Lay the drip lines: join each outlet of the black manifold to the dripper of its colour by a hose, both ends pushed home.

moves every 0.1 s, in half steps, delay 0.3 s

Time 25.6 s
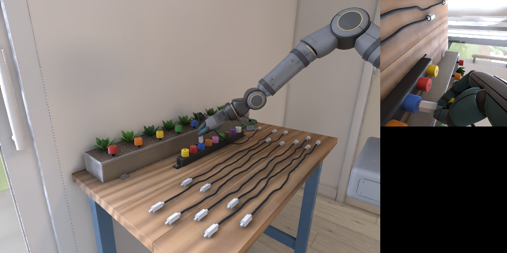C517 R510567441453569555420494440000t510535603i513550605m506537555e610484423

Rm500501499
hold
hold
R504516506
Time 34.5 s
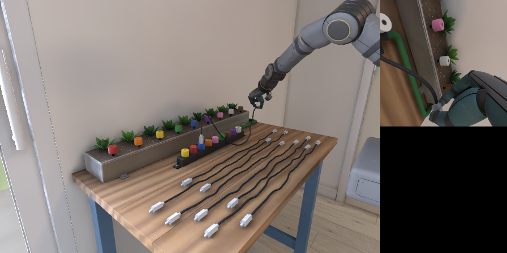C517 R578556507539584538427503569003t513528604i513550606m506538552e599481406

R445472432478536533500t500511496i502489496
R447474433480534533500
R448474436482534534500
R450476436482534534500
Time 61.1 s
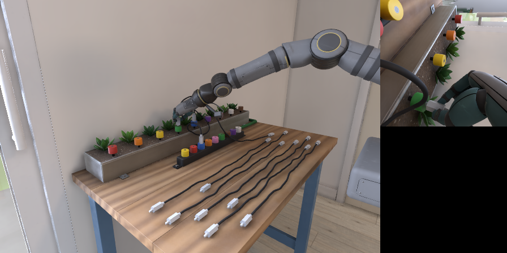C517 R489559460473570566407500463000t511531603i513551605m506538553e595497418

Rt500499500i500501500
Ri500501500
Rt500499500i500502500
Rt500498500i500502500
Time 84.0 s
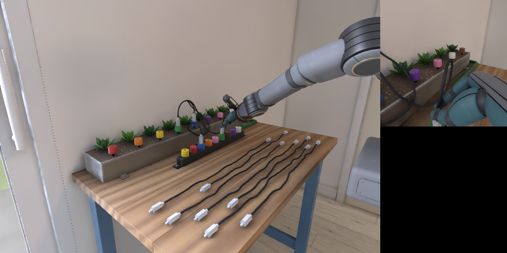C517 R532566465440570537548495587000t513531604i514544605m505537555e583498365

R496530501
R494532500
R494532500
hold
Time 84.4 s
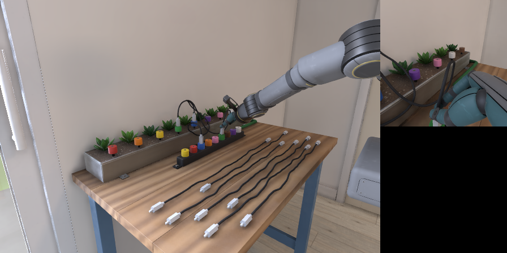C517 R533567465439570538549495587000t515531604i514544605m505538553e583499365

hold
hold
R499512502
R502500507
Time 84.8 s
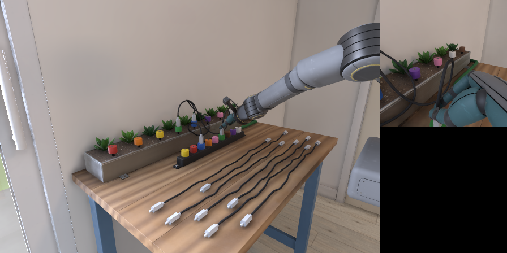C517 R532568465439569538549495587000t516531604i514544605m505538553e582500365

R504496508t499512495i502490495m500499502
Rt498500499i500503499m500498506
Rt498492500i499512500m500499506
Rt497490500i498514500m500499507
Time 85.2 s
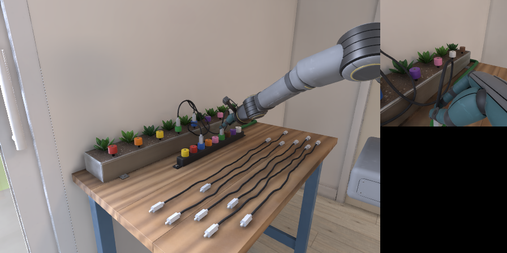C517 R532568466439570538548495587000t515531604i514544605m505538553e583499365

Rt498490500i498512500m500500502
Rt499495500i499505500m500500502
Rm500500502
R502498501t500501500
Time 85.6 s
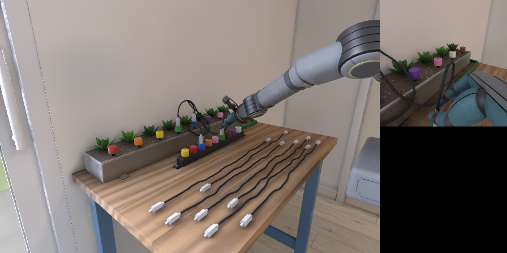C517 R532567466440571537548495588010t513524604i514555605m505536560e583498366

R513486494
R526468486
R541444474
R552428467499498497500
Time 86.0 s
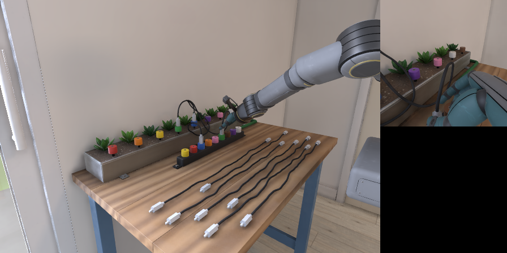C517 R533567466440571537548495588014t513521604i513558605m505536562e583498365

R554418466493490489500
R551416469488480479500
R542418476483472469500
R534424482483468464500
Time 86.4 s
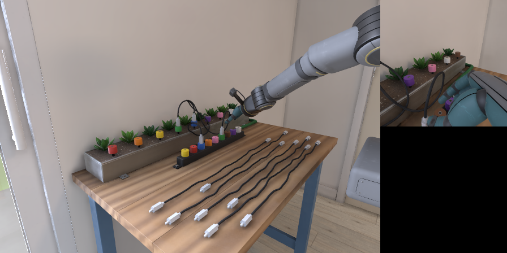C517 R539557461440571536547495588013t513521604i513558605m505536562e589489360

R530432493483466463500
R529438502485466463500
R534448512488466462500
R538458519490464463500
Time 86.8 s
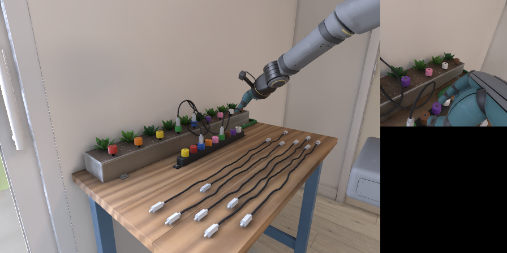C517 R545546457449584521532496595013t513521604i513558605m505536562e605469370

R542472525492464461500
R543482529494464462500
R545494530495466460500
R545500530497466459500
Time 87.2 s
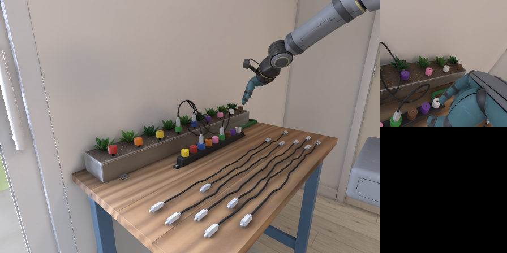C517 R550540458462592509516497599013t513521604i513558605m505536562e615462379

R545504528497466459500
R545506528499466460500
R546510526501466460500
R547514524504466459500
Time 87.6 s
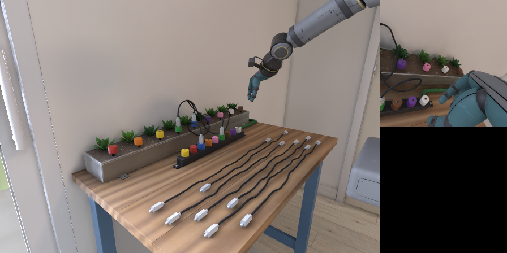C517 R559539463484599501495498600013t513521604i513558605m505536562e620460386

R545518522505466460500
R544522519508468458500
R542528519509468461500
R539536516511468462500
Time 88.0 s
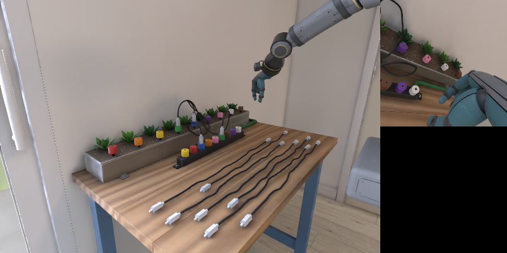C517 R567541467506600501477500597013t513521604i513558605m505536562e620460388

R535542516513466462500
R529548514516466461500
R523554512517466462500
R518558508519468464500
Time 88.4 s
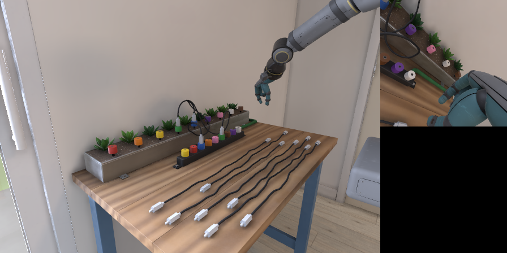C517 R573546470525596510460501592013t513521604i513558605m505536562e618461389

R515566505521468465500e429538472
R511572504522468465500e412554455
R510580501522468465500e389580435
R510586501524468468500e372616412
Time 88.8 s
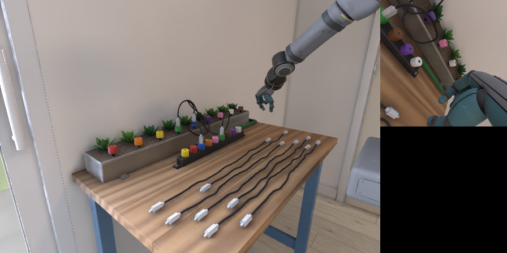C517 R577554472541588525445502583013t513521604i513558605m505536562e610465387

R510590501522472474500
R511588504517478481500
R511580506510486489500
R510568508506492494500
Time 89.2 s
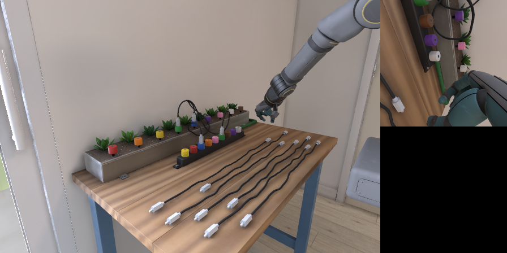C517 R579567473550576542432504573013t513521604i513558605m505536562e592480376

R506546506
R505526504
hold
hold
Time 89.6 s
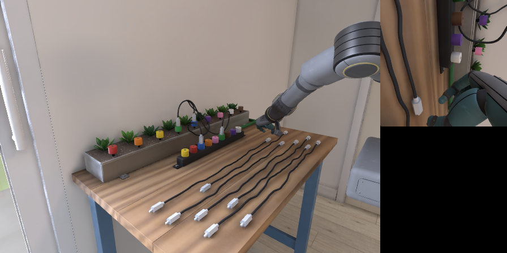C517 R581578473551571549428504569013t513521604i513558605m505536562e581502366

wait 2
R500512506
R498524512
R500532513
R501532511
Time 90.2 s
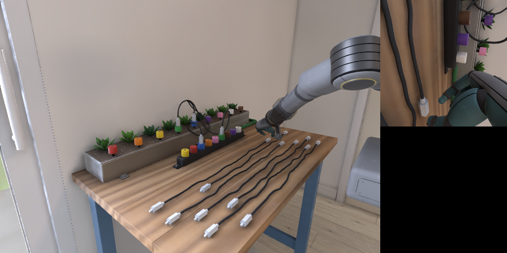C517 R581579474551571549428503569013t513521604i513558605m505536562e581505366

R497524509
R494514511
R492510510
R496510507
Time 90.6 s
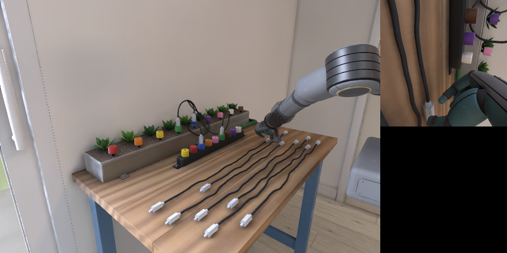C517 R580584475551571549428504569013t513521604i513558605m505536562e579510367

R497512503
R499510502
R500508500
hold
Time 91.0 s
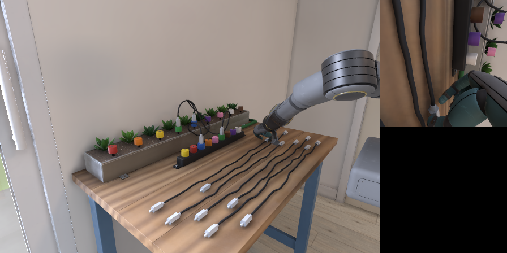C517 R580586476551571549428504569013t512521604i513558605m505536562e579511368

hold
Rt500502500i500499500
Rt500505500i500496500
hold
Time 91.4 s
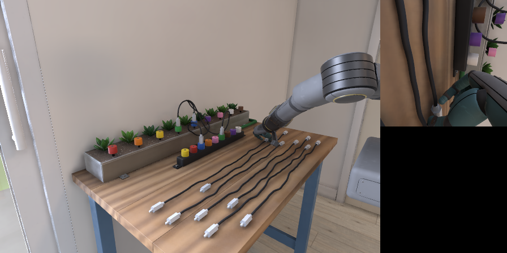C517 R579586476551570550428503569013t512521604i512557605m505536562e579512368

Rt500504500
Rt500504500i501495500
Rt500504500
Rt500504500i501494500
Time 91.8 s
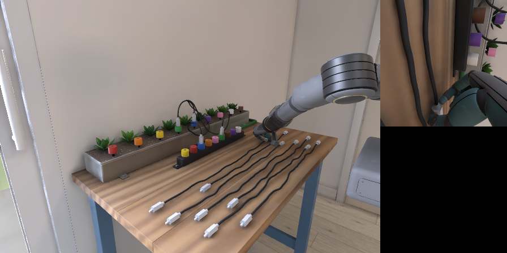C517 R579586476551570550428503569009t513525604i512557605m505536562e579512368

Rt500504500i501493500
Rt500504500i501493500
R504508501t501506498i502491497
Rt502518492i504479491m500500498
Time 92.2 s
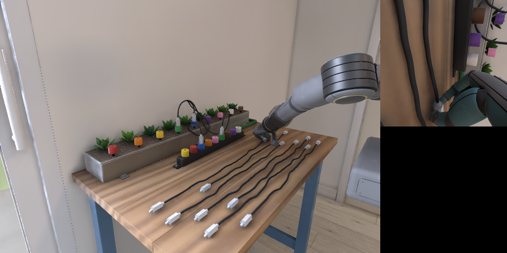C517 R579586476550570550428503569005t513529605i512556606m505536562e579512368

Rt504528485i507468483m500500497
Rt504528485i507466482
Rm500500497
Rt503526486i507468483m500500497
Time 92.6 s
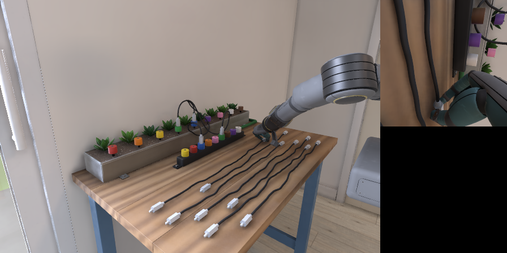C517 R579586476550570550428502569002t513531604i512555606m505536562e579512368

hold
Rm500500497
hold
hold
R504488501t502523488i506470485m500500498
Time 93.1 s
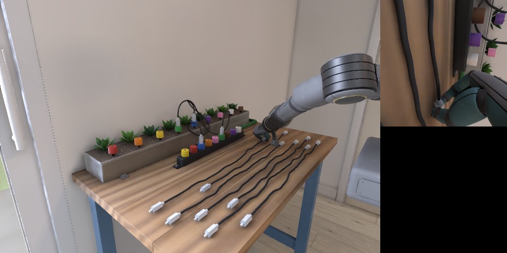C517 R579586476550570550428503569000t514533603i513554605m505536556e579512368

R504468501496502501500t502522489i506471486
R503450503492508506500t501521490i505472487m500501498
R502440505487516514500t501515494i504479492
R502438505480526521500t499508497i502487496m500501499
R502438507478530526500t499507497i500488496m500501499
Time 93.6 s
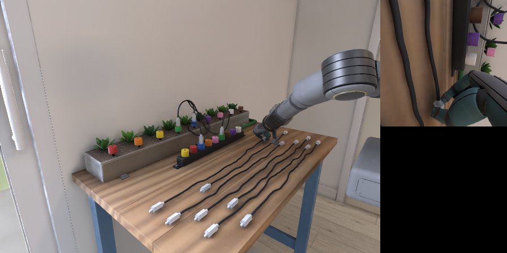C517 R579583476551571548428503570000t514532603i513553605m505536554e580507369

R499436508477532530500t500509497
R499438510481534531500t501510497i500489497
R499442510480534533500
R497446508482534534500i501490497
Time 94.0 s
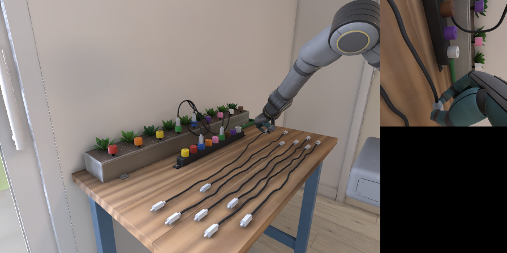C517 R580574476547582533439503579003t513530604i513552605m505538552e591481385

R498452506481534536500i502490497
R494456504483534537500
R489460502485534537500
R485464501487536538500
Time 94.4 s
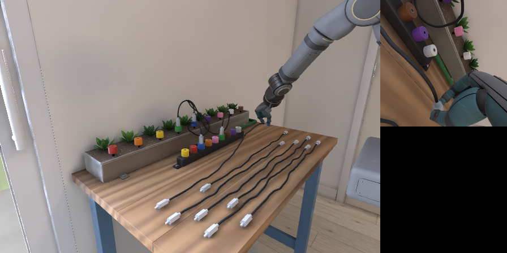C517 R579567477538591519452502588003t513530604i513552605m505538552e602472394

R481470500489536538500
R478474501490536537500
R475478498491534537500
R473482497493534538500
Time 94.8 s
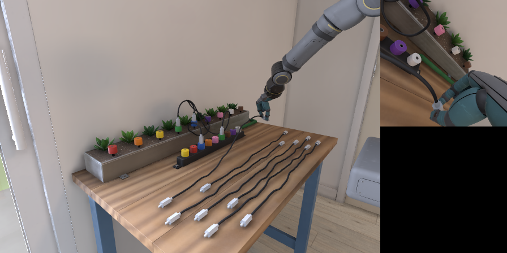C517 R576561476519598504471501596003t513530604i513552606m505538552e612466398

R472486495495534539500
R472488495497534539500
R470490494499534540500
R470492494502536539500
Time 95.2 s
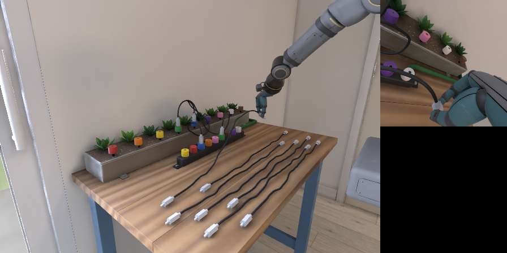C517 R572558476499600499489501599003t513530604i513552606m505538552e613465397

R468494493503536539500
R468498493504536537500
R466498495506534538500
R466498495508534539500t502510497
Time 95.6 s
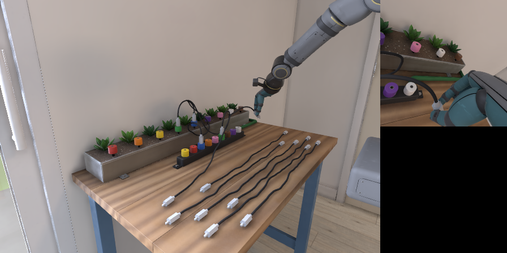C517 R566556475479598501507501600003t513530604i513552606m505538552e612465394

R463500496510534537500
R461502497513536536500
R457504502513536536500
R456506506515536537500
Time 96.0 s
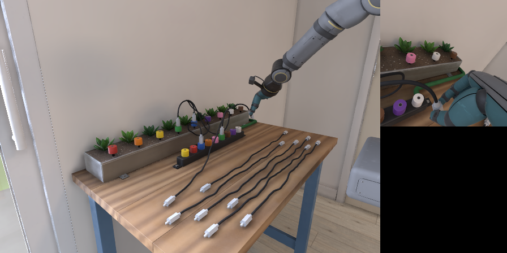C517 R561556474462592508523501597003t513530604i513552606m505538552e608467390

R458512513517534536500
R459518520518532534500t501512496i501489496
R459528526516528527500t501511496i501490497
R465540528512522521500
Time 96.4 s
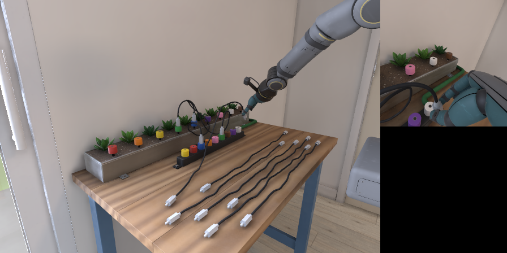C517 R554557475447581525543501590003t514530604i513552606m505538552e595476379

R473546523i501491497
R486548516504506506500
R493534508
R498520506
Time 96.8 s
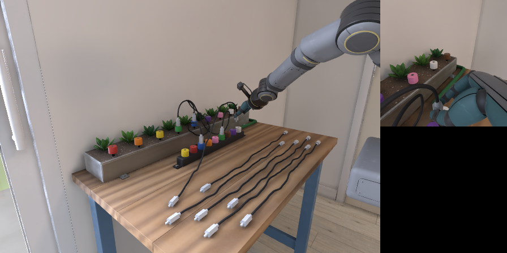C517 R548561479442572537554500584003t514530604i513552605m505538552e587487375

hold
hold
R502500501
hold
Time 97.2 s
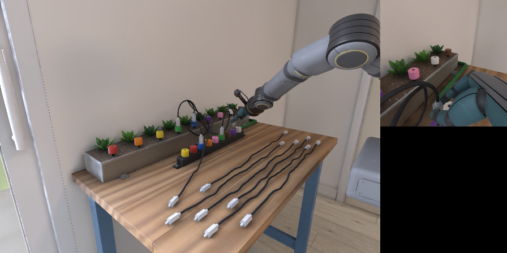C517 R546566480441571539555500583003t514530604i513553605m505538552e583495375

hold
R501504498
R499506497497500501500
R499508496
R499504497
hold
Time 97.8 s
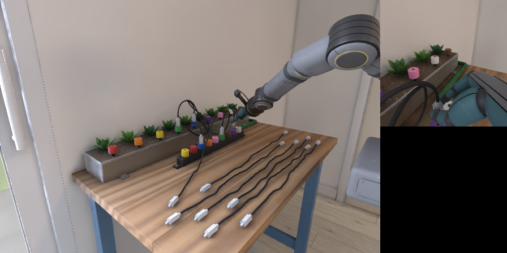C517 R546567480441571539555500583003t514530604i513553605m505538552e583495375

hold
hold
hold
R501502503
R499504502
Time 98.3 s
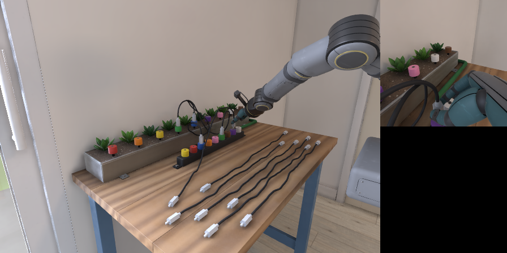C517 R546567479441571538555501583003t514530604i513553605m505538552e583495375

R499506502
R499508502
R501508503
R501508503
R499508502
R500508500
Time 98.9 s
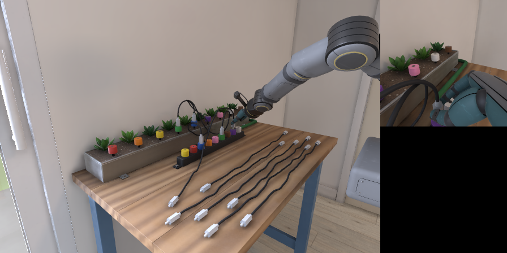C517 R546568480441571538555501583003t514530604i513553605m505538552e582496376

Rt500510497i502490497
Rt499512496i502487496
Rt499514495i502485495
Rt500517493i503483493
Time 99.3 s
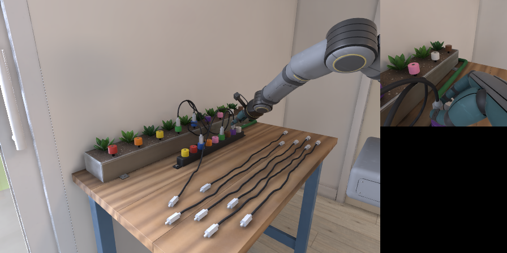C517 R546569480441571538555501583002t515530604i513552605m505538552e582496376

Rt500519492i503481492
Rt501521490i504479491
Rt501526487i505475488
R499506502t502531483i506470484
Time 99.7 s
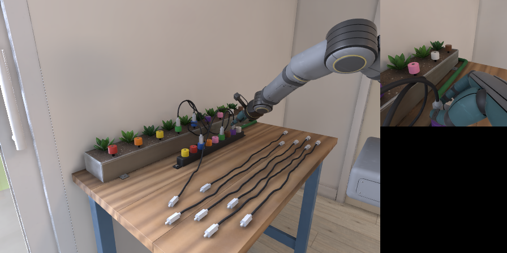C517 R546569480441571539555501583002t514530604i513552605m505538552e582497375

R499508502i506469483
R497512501t502531483
R498514499t502531482
R496516499
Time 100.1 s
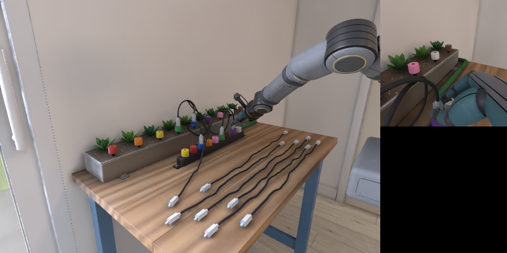C517 R546569480441571539555501583001t514531604i513551605m505538552e582497375

R496518499
R494518498
R494518498
hold
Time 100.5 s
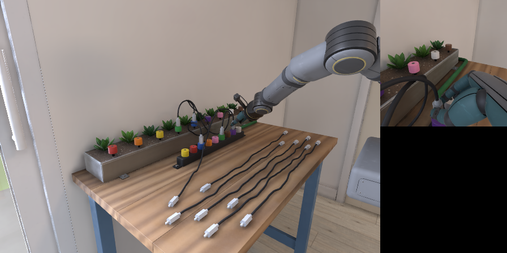C517 R546570480441570539556501583000t515532603i514552605m505538552e582498375

R496518499
Rt503530483i505468482
hold
hold
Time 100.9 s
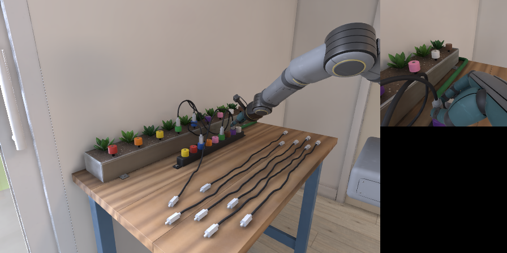C517 R545571479441570539556501583000t515532603i514552605m505538552e581499375

R502508501
R504502501t501524488i503475488
R505500504t500508497i501491497
Rt500499500i500501500
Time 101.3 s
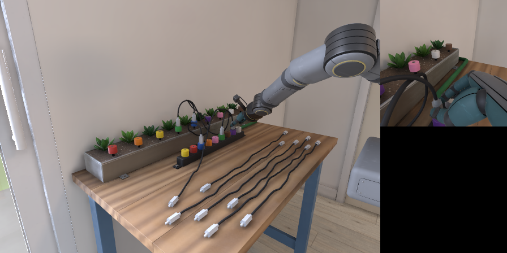C517 R545571479441570539556501583000t515532603i514552605m505538552e581499375

R501502503t500499500i500501500
Rt500499500i500502500
Rt500499500i500502500
Rt500498500i500502500
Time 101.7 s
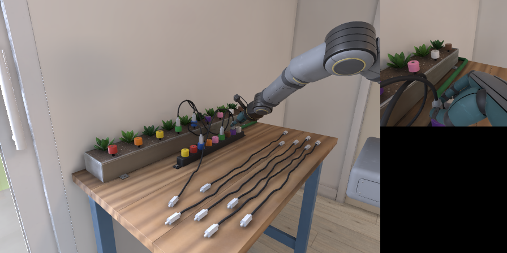C517 R546570480441571539555501583003t516530604i514553605m505538552e582498375

Ri500502500
R501498503i500501500
R501490503503500499500i500498500
R501482503505500498500t499497500m500499503
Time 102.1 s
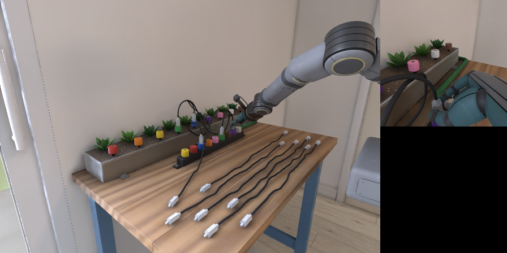C517 R546571480441571538555501583006t516528604i514556605m505538552e582498376

R503474503508500494500i499498500
R503474503508500494500
R501480503t499498500i499501500m500500504
R501488503t498499500m500500505
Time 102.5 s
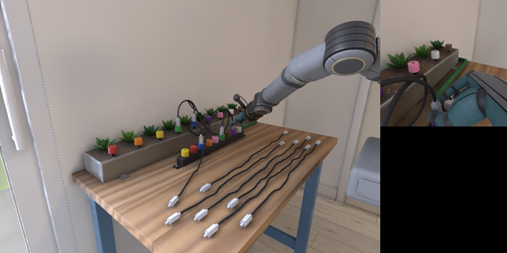C517 R546569480441571539555499583007t515526604i514555605m505537554e582498374

hold
Rt499499500m500500504
Ri499500500
hold
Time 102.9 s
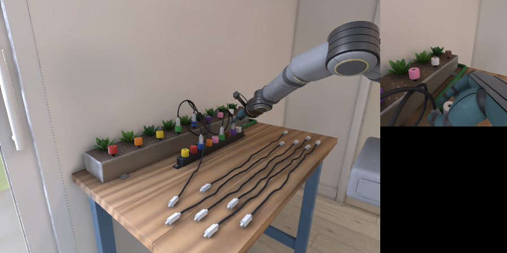C517 R546566480443571542555496583010t514524604i513555605m505537558e582498373

Rm500500501
R497502501m500500501
Rt499502501i500497500
Rt500504501i501495500
Rt500504500i501495500
R500500500t500506500i501494500
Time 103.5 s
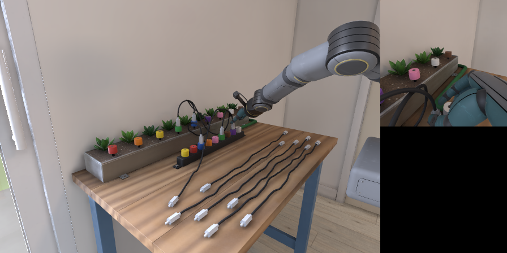C517 R546566480443571542555496583010t513523604i513555605m506537562e582498373

Rt500506500i500495500
Ri500495500
Rt500500499i500495500
Rt500505498i501494498
